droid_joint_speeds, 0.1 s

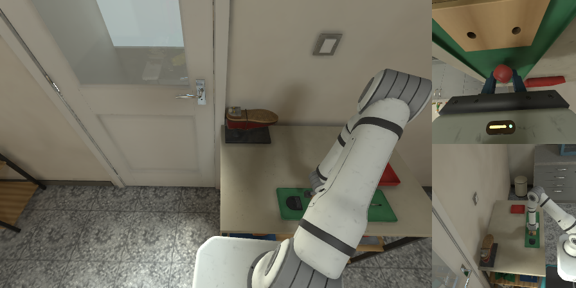R joints 30 55 128 -125 47 3, 388 -340 30, 3 -70 -71, 100 5 0, 33. Torso joints 594. Base. Head 5 50. Camera 0 156 820, 63 5 -77, 8 -100 0

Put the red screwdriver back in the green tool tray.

[0.00, 0.03, -0.02, -0.01, 0.00, 0.01, 0.72, 0.000, 0.000, 0.000, 0.00, 0.00, 0.00]
